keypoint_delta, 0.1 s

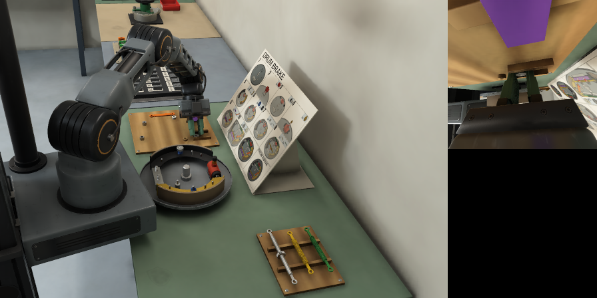R -39 785 1254, 15 82 -56, 97 0 26, 17. Base. Camera 807, 4 56 83, 100 -7 0

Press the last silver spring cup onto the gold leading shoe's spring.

R500495500508500502491500498 B500500500
